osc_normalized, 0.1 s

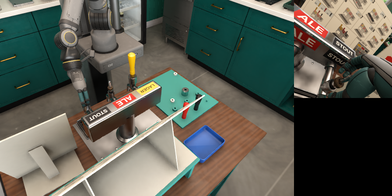R 417 -293 211, 0 0 -100, 94 -34 0, 43, tips 13 11 105, 20 67 105, 5 67 106. Base. Camera 968 -458 747, -54 46 -71, 63 77 2

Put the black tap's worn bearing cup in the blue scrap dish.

[0.008, -0.005, 0.003, 0.000, 0.000, -0.007, 0.07, 0.000, 0.015, 0.000, 0.000, -0.016, 0.000, 0.000, -0.019, 0.000, 0.000, 0.000, 0.000]
